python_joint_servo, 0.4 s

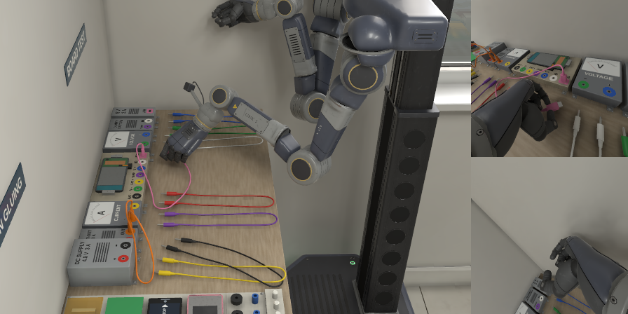R joints -57 32 37 144 -54 -89 71, 434 -227 331, 89 19 -42, 21 -98 0, 14, tips 17 27 106, 17 68 108, 6 43 74, -10 40 66, -21 39 60. L joints -13 24 -26 84 -25 -81 93, 553 23 17, 30 -30 -91, -68 -73 1, 4, tips 18 -33 106, 19 -60 108, 7 -45 66, -10 -42 59, -21 -41 53. Torso joints 614. Base. Camera 422 1518 999, -3 -83 -55, -100 3 1
right.servo_j([-0.992, 0.557, 0.652, 2.507, -0.936, -1.547, 1.237])
right.gripper.move(0.014)
right.move_thumb(0.017, 0.027, 0.106)
right.move_index(0.017, 0.068, 0.108)
right.move_middle(0.006, 0.043, 0.074)
right.move_ring(-0.010, 0.040, 0.066)
right.move_little(-0.021, 0.039, 0.060)
left.servo_j([-0.227, 0.419, -0.451, 1.460, -0.436, -1.406, 1.631])
left.gripper.move(0.004)
left.move_thumb(0.018, -0.033, 0.106)
left.move_index(0.019, -0.060, 0.108)
left.move_middle(0.007, -0.045, 0.066)
left.move_ring(-0.010, -0.042, 0.059)
left.move_little(-0.021, -0.041, 0.053)
torso.move(0.614)
base.move(0.000, 0.000, 0.000)

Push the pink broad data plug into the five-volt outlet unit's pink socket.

right.move_thumb(0.016, 0.026, 0.106)
right.move_ring(-0.010, 0.041, 0.066)
right.move_little(-0.021, 0.039, 0.059)
left.servo_j([-0.184, 0.296, -0.483, 1.676, -0.313, -1.316, 1.359])
left.gripper.move(0.000)
left.move_thumb(0.018, -0.040, 0.103)
left.move_index(0.019, -0.052, 0.104)
left.move_middle(0.007, -0.045, 0.064)
left.move_ring(-0.010, -0.043, 0.057)
left.move_little(-0.021, -0.042, 0.052)
